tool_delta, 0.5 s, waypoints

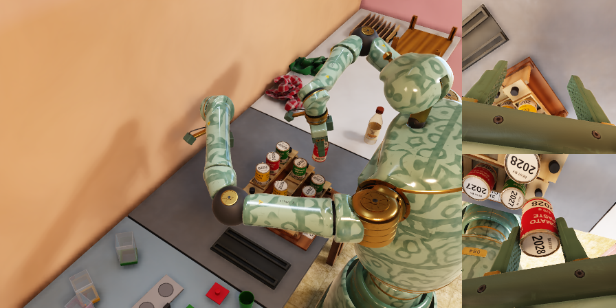R 305 931 997, 26 97 -1, 4 0 100, 44. L -25 921 906, 0 100 0, -17 0 99, 80. Base. Camera 1142, 1 70 72, 100 -2 0

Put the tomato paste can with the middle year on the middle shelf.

R571451462497500487491 L500500500 B500500500
